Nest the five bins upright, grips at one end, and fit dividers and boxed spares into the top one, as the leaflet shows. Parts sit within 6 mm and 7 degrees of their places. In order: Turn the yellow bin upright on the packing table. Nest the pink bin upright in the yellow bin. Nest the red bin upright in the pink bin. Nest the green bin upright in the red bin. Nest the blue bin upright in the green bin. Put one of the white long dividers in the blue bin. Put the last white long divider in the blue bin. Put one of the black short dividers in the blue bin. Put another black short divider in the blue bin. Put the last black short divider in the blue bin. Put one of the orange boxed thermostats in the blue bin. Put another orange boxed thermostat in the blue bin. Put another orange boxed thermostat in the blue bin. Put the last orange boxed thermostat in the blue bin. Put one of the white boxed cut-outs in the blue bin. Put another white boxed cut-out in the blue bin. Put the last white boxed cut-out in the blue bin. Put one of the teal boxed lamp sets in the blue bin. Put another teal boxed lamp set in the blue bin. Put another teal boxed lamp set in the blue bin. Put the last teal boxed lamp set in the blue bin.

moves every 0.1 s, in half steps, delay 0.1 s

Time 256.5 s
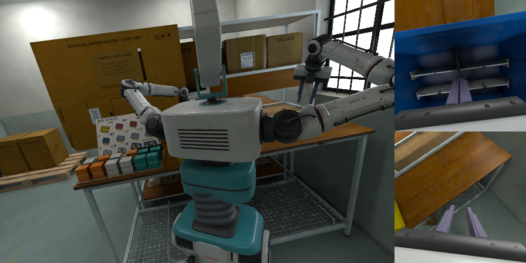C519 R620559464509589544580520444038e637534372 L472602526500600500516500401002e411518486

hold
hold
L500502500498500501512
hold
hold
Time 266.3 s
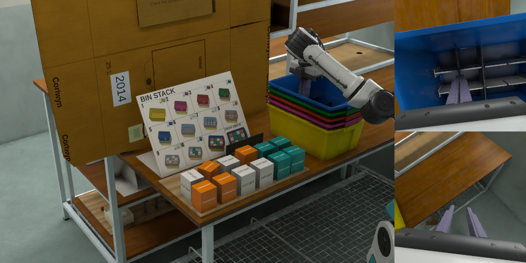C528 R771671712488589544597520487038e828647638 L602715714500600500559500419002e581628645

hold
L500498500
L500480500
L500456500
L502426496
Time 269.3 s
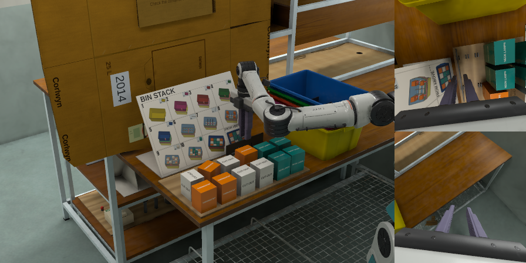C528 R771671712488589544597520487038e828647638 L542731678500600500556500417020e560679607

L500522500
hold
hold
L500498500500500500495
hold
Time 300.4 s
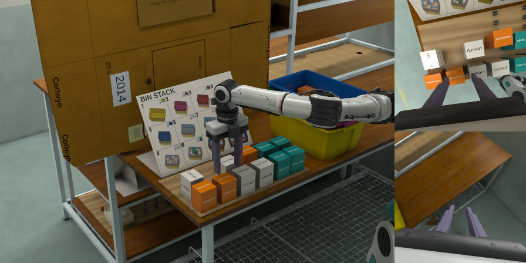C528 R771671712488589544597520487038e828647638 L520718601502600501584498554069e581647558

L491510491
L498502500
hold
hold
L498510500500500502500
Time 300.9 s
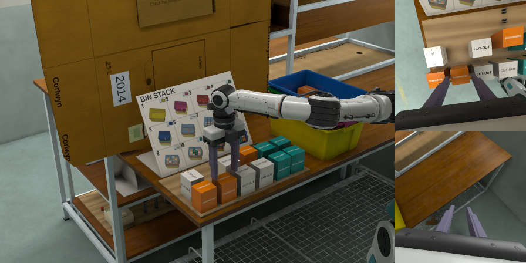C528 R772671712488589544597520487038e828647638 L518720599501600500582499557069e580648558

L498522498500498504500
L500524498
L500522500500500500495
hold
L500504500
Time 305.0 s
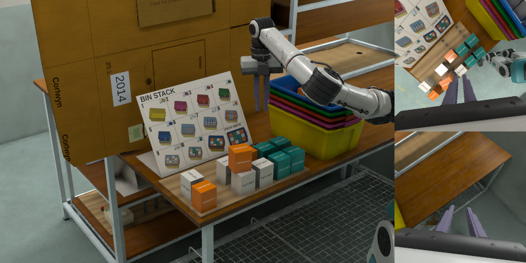C528 R771671712488589544597520487038e828647638 L550678629503600498600497500015e580633567

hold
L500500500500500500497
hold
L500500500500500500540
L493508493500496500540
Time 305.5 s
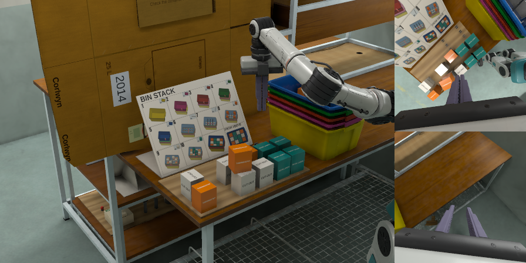C528 R771671712488589544597520487038e828647638 L550678629503600498600497500003e580633567

L482522484500490500540
L467538470502482502540
L453556458502474504536
L443564451502470504500
L444564449502470504500
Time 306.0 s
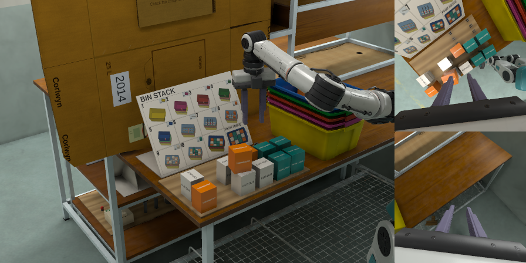C528 R771671712488589544597520487038e828647638 L541689621502600499599498517043e582636563

L455554458502476504500
L467536470502482502500
L482518484500490502500
L495506493
hold
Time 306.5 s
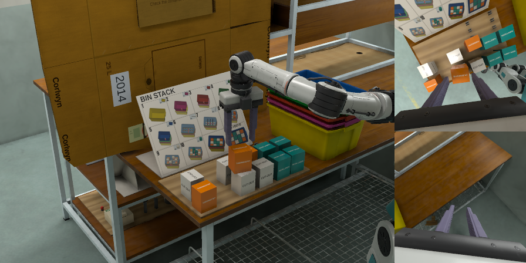C528 R771671712488589544597520487038e828647638 L531699613501600500594499533070e583640559

L500500500
hold
L500508502
L500520502
L500526502500502500500
L502526502
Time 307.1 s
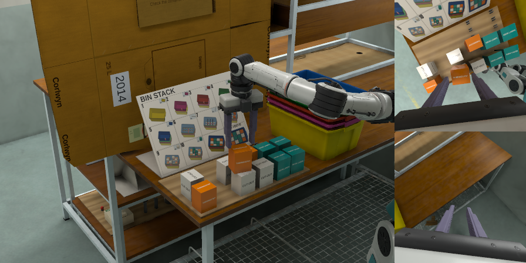C528 R771671712488589544597520487038e828647638 L531702613500600500594500533070e583640559

L500524500
L500520500500500500495
L500514500
hold
hold
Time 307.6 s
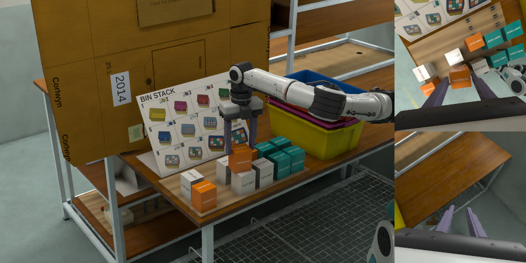C528 R771671712488589544597520487038e828647638 L531708613500600500595500532070e583642558

L500498500500500500495
hold
L500500500500500500495
hold
L500500500500500500495
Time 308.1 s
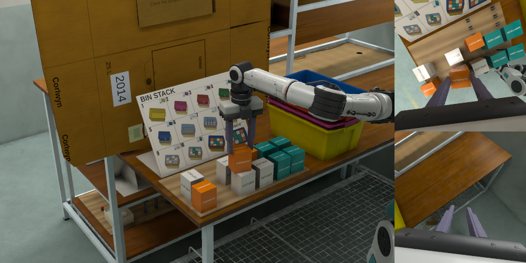C528 R771671712488589544597520487038e828647638 L532707613500600500595500532060e583642558

L502488502
L504468504500502500495
L520456518500508500500
L544450539500520498500
L565448562498530498500e488492519
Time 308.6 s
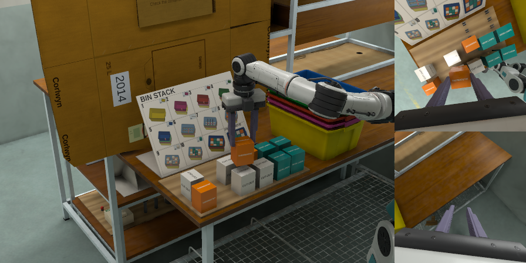C528 R771671712488589544597520487038e828647638 L535700616500600500596500528060e583640559

L581446580498538496500
L591446587499540494500
L592444587499542494500e476474552
L592444589500542496500e485456559
L594444590501542494500e496440568
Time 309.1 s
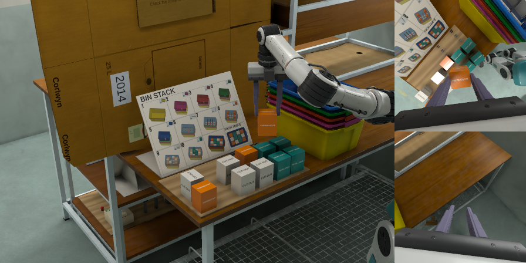C528 R771671712488589544597520487038e828647638 L558685638502600497600497490060e578635568

L594444590501542494500e497444578
L594444592501542494500e494454586
L596452592501540494500e501454591
L598464594501538494500e515450592
L600478596501532494500e521456597
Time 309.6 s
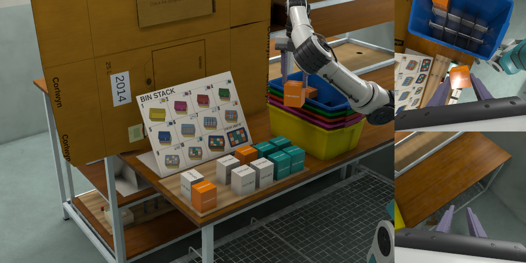C528 R771671712488589544597520486038e828646638 L584670663504600494588494453060e578620591

L599490600503528494500
L599498600502526496500e530472606
L601500600502524496500e523494615
L601500600503524494500e522512621
L599500598501524494500e532516621
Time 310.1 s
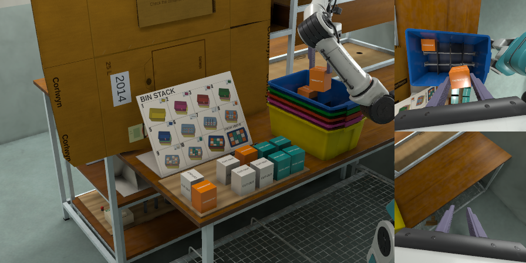C528 R772671712488589544597520486038e828647638 L612668690505600492572491431060e586610621

L590514571500520496500e525522596
L579532529502514498500e508522555
L562546489504508498500e492518517
L547556461e474524497
L533552458e471522493
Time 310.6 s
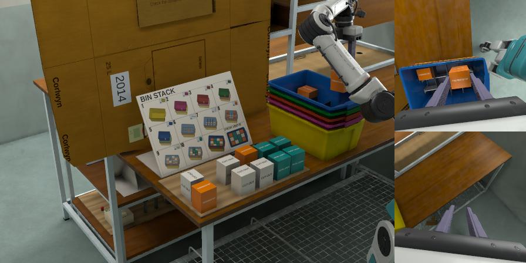C528 R772671712488589544597520487038e828647638 L634676699505600492561491421060e591615642

L522536466
L514520480498500498500
hold
hold
hold
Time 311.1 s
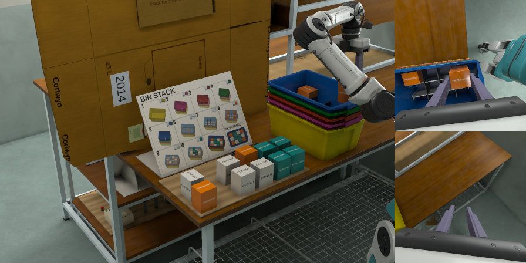C528 R772671712488589544597520487038e828646638 L639683692506599492561490421060e586618640

hold
L500506498512498487500
L498512496519498476500
L499512494514498482500
L500516498
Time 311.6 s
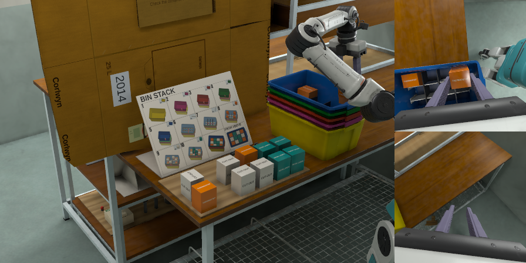C528 R771671712488589544597520487038e828647638 L638685692517599501561490421060e580622635

L506526501
L506534501
L502530500
L502522502
L502516504
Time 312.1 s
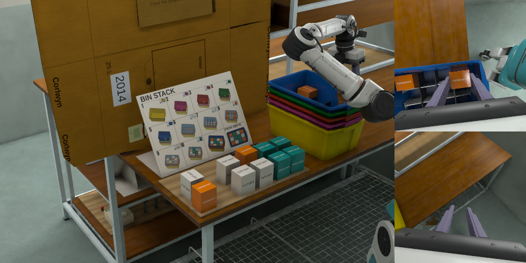C528 R771671712488589544597520487038e828647638 L639692691517598501561490421060e577625634

L501512506
L501512508
L499516506
L502526500508500503500
L503540494513500508500
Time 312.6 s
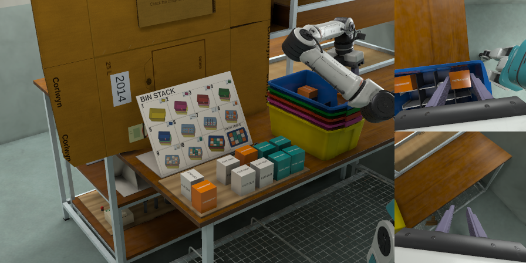C528 R772671712488589544597520487038e828646638 L639695692518598501561489421060e577626635

L501552488513500510500
L503542490509500507500e494510499
L501534492e496510504
L500524496e496506502
L500512498500500500500
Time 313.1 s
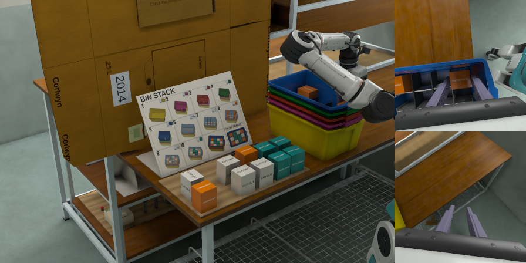C528 R772671712488589544597520487038e828647638 L639706690512599509561500421060e576628634

hold
hold
hold
L498500500500500500500
hold
L500500502
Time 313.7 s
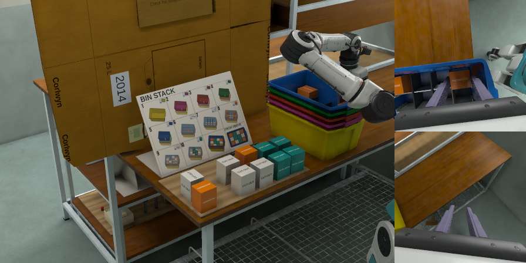C528 R772671712488589544597520487038e828647638 L640706689512599510561501420060e576628634

hold
L500500500
hold
hold
hold
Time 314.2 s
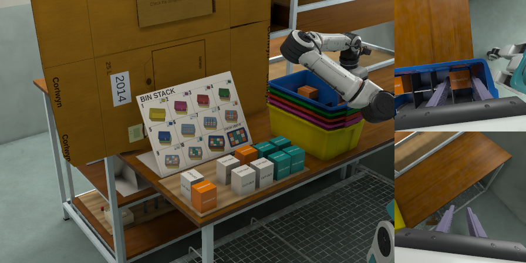C528 R771671712488589544597520487038e828647638 L640706690512599510561501421060e576627634

L500500500500500500510
L500500500500500500505
hold
hold
L500496500
L498482500
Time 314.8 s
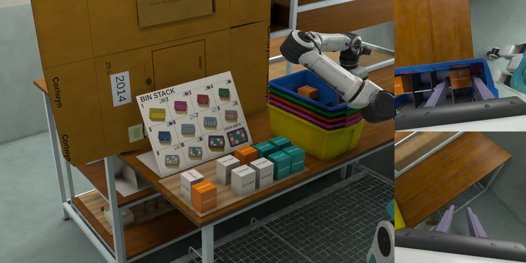C528 R771671712488589544597520487038e828647638 L640706690512599510561501421065e576627634

L493462505498500500500
L486438520
L472424529500498500505
L445430510498488500500
L418446478496480502500e468524450
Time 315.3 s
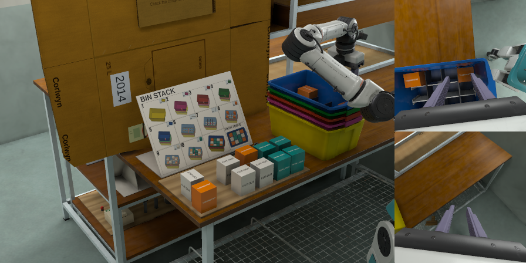C528 R772671713488589544597520487038e828647638 L634691694512599510562500422065e576625632

L400472442496474502500e450554430
L393492419494468501500e441580417
L392500409494466501500
L403504414494468501500
L440504447494480501500
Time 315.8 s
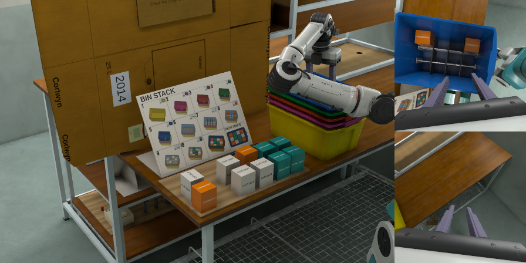C528 R771671712488589544597520487038e828647638 L606685675511599509581497442070e563643612

L473504477496492504500
L487502490496496504500
L491502491498496502500
L489500491498496502500
L489500491498496502500
